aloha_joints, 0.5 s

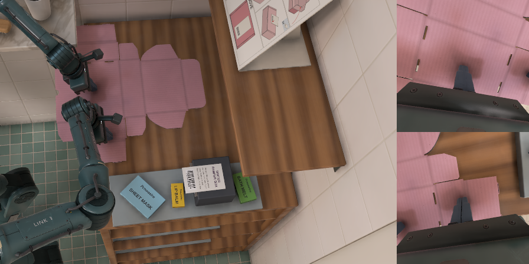R joints 70 -1 -101 79 51 -80 102, 463 61 777, 34 -8 -94, -25 -97 0, 0. L joints 87 50 -122 104 58 -44 58, 480 236 778, 34 -8 -94, -23 -97 0, 0. Torso joints 385. Base. Camera 316 -525 2156, 27 32 -91, 90 -43 11
[1.521, 0.872, -2.137, 1.815, 1.016, -0.769, 1.005, 0.00, 1.218, -0.009, -1.759, 1.370, 0.892, -1.389, 1.784, 0.00, 0.385, 0.000, 0.000, 0.000]

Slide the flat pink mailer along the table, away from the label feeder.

[1.578, 0.924, -2.142, 1.900, 1.056, -0.820, 0.983, 0.36, 1.272, 0.011, -1.740, 1.420, 0.942, -1.419, 1.782, 0.36, 0.384, 0.000, 0.000, 0.000]
